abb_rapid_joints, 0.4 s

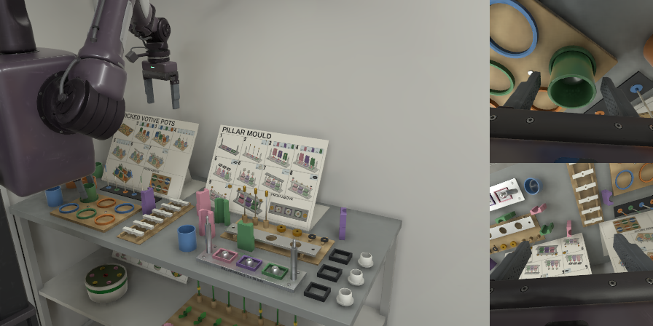R joints 149 -13 -135 84 -29 61 -161, 472 85 421, 0 0 -100, 0 100 0, 110. L joints 89 83 -129 92 -40 6 51, 382 469 49, 13 -15 -98, 75 66 0, 80. Torso joints 870. Base. Camera -325 -970 729, 69 63 -37, 67 -75 -3
T_ROB_R: MoveAbsJ [148.6,-13.1,-135.4,84.3,-28.5,61.2,-161.0], vmax, fine, tool0;
T_ROB_R: g_MoveTo 110.0;
T_ROB_L: MoveAbsJ [88.5,82.7,-129.3,92.1,-40.0,5.7,50.7], vmax, fine, tool0;
T_ROB_L: g_MoveTo 79.9;
Set_torso [870.3];
Set_base [0.0,0.0,0.0];

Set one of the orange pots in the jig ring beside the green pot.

T_ROB_L: MoveAbsJ [89.3,83.5,-128.8,92.7,-41.3,5.6,50.3], vmax, fine, tool0;
Set_base [0.1,-0.1,0.0];
